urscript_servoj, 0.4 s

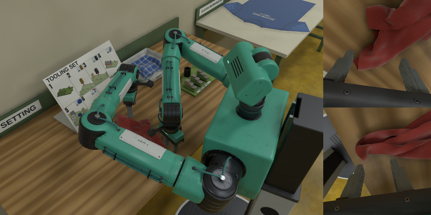R joints 101 15 -103 132 92 -75 51, 323 1 69, 0 1 -100, 90 -43 0, 44. L joints 102 4 -101 84 102 -82 -82, 566 -94 118, 1 0 -100, -35 94 0, 77. Torso joints 558. Base. Camera 27 687 1023, 32 -65 -69, -90 -44 -1
servoj([1.7671, 0.2535, -1.7892, 2.2971, 1.5991, -1.3163, 0.8953]) # right
rq_move(152) # right
servoj([1.7783, 0.0761, -1.7541, 1.4693, 1.7835, -1.4263, -1.4257]) # left
rq_move(77) # left
set_torso([0.558])
set_base([0.000, 0.000, 0.0000])

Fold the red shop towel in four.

servoj([1.7989, 0.2563, -1.7697, 2.2952, 1.6408, -1.3176, 1.4221]) # right
rq_move(125) # right
servoj([1.7672, 0.0257, -1.7468, 1.4761, 1.7733, -1.4217, -1.5851]) # left
set_base([0.000, 0.000, 0.0003])
